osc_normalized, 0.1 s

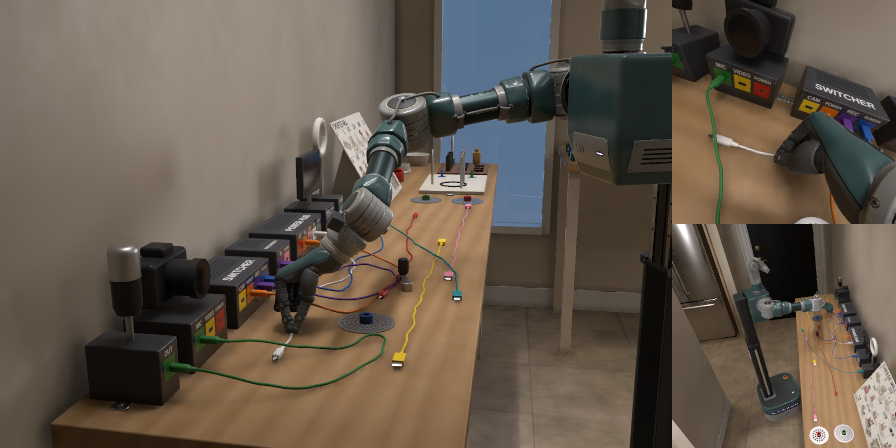R 651 91 15, 15 32 -94, 91 -42 0, 0, tips 16 42 125, 16 52 126, 7 44 74, -10 40 66, -21 39 60. Base. Camera 708 1235 454, -11 -97 -23, -99 12 -2

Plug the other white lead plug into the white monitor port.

[-0.016, -0.039, 0.000, 0.000, 0.000, 0.000, 1.00, 0.003, 0.021, -0.007, 0.006, -0.020, -0.009, 0.000, 0.000, -0.006, 0.000, 0.000, -0.006, 0.003, 0.000, -0.006, 0.000, 0.000, 0.000]
